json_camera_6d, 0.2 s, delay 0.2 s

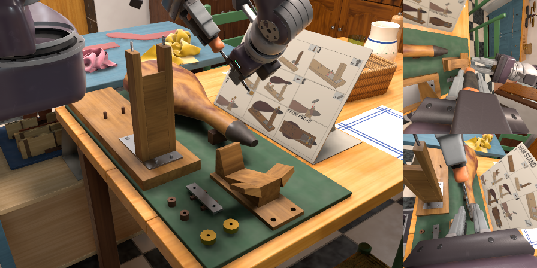R 80 -122 797, -19 22 96, 79 -55 28, 20. L 15 -204 811, 60 80 1, 23 -16 -96, 30. Base. Camera 1310, -1 -87 -50
{"right": {"position": [0.080, -0.122, 0.797], "rotation": [-0.589, -0.805, 0.071, 0.785, -0.550, 0.285], "gripper": 0.020}, "left": {"position": [0.015, -0.204, 0.811], "rotation": [0.765, -0.582, 0.278, 0.228, -0.160, -0.961], "gripper": 0.030}, "base": [0.000, 0.000, 0.000]}

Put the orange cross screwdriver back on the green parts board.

{"right": {"position": [0.078, -0.120, 0.804], "rotation": [-0.590, -0.804, 0.072, 0.786, -0.551, 0.281], "gripper": 0.020}, "left": {"position": [0.015, -0.204, 0.811], "rotation": [0.765, -0.582, 0.278, 0.227, -0.161, -0.961], "gripper": 0.000}, "base": [0.000, 0.000, 0.000]}
